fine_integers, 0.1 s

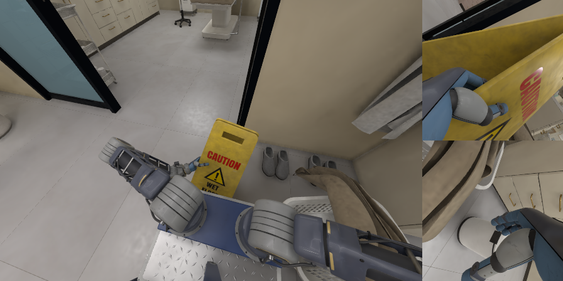R -40 -760 551, -39 -34 -86, 89 -38 -25, 80, tips 12 -7 104, 18 85 105, 3 86 105, -11 86 102. L 473 122 407, -10 -91 41, -96 20 19, 4, tips 14 -31 104, 18 -48 106, 3 -47 104, -10 -45 101. Head 14 54. Camera 132 18 1116, 56 14 -81, 25 -97 0
-4002,-75996,55147,24315,17233,-8181,8031,1232,-731,10421,1754,8532,10516,294,8587,10515,-1055,8594,10204,47266,12208,40697,9002,-8180,11023,427,1371,-3057,10354,1781,-4802,10587,336,-4685,10435,-986,-4497,10119,2500,9485

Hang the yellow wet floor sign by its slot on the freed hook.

-4003,-75999,55130,24316,17233,-8175,8060,1236,-738,10441,1745,8614,10558,289,8591,10511,-1062,8604,10201,47757,12149,44987,8927,-8083,11054,0,1680,-5933,8799,1587,-2585,9462,390,-3887,10053,-996,-4298,10060,2498,9485
